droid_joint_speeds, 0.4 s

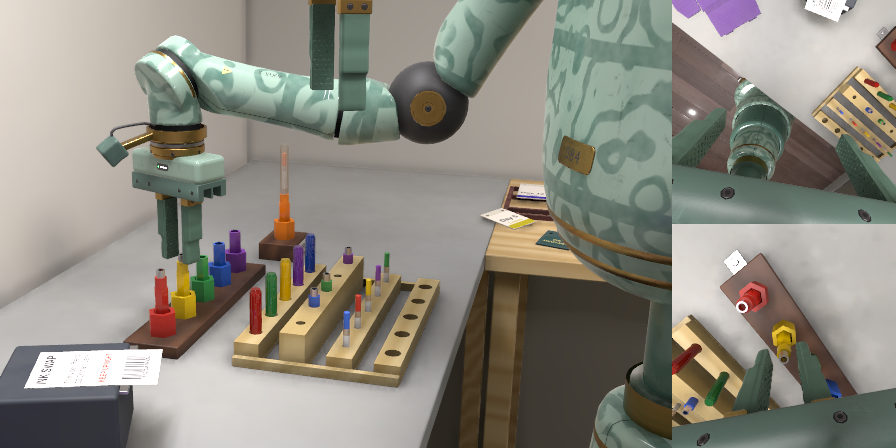R joints 27 6 15 75 136 125 79, 466 -364 899, 0 0 -100, 66 -75 0, 25. L joints 85 6 -84 102 124 -119 136, 346 -42 1139, 0 0 -100, 0 -100 0, 110. Torso joints 475. Base. Camera 506 709 1238, -20 -94 -28, -98 21 2

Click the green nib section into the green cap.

[-0.45, 0.15, -0.16, 0.80, -0.13, 0.68, -0.23, 0.77, 0.00, 0.00, 0.00, 0.00, 0.00, 0.00, 0.00, 0.00, 0.000, 0.000, 0.000, 0.000]
